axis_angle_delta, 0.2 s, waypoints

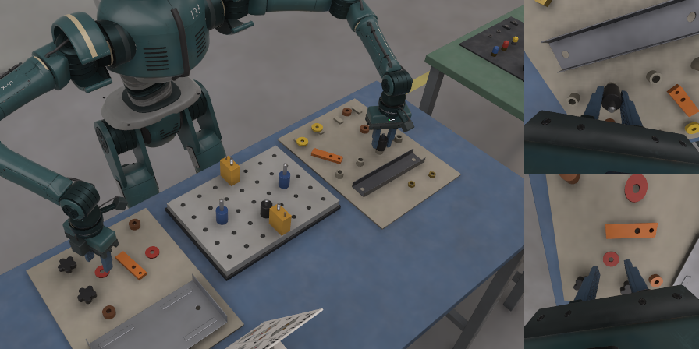R 381 -403 904, 0 0 -100, 94 34 0, 45. L 493 419 893, 0 -1 -100, -51 -86 1, 29. Base. Camera 1176 -602 1971, -53 45 -72, 63 78 3

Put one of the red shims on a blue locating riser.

right position: 0.0 0.0 0.0
left position: 0.0 0.0 1.0; rotation: -0.25 0.59 -0.77 0.1; gripper: 0.0
base: 0.0 0.0 0.0
